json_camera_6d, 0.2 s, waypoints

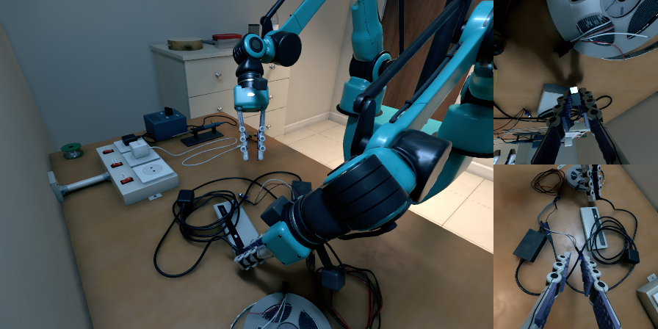R 15 -29 637, 3 100 -5, -100 3 -5, 21. L 3 161 462, -48 51 71, -54 47 -70, 15. Camera 429, 1 -85 -53
{"right": {"position": [0.015, -0.029, 0.637], "rotation": [0.046, -0.056, -0.997, -0.998, 0.032, -0.048], "gripper": 0.021}, "left": {"position": [0.003, 0.161, 0.462], "rotation": [0.694, 0.718, -0.053, -0.539, 0.470, -0.699], "gripper": 0.015}}

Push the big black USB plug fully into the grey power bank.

{"right": {"position": [0.015, -0.028, 0.637], "rotation": [0.042, -0.056, -0.998, -0.999, 0.030, -0.044], "gripper": 0.021}, "left": {"position": [-0.009, 0.159, 0.461], "rotation": [0.806, 0.592, 0.009, -0.369, 0.514, -0.774], "gripper": 0.006}}
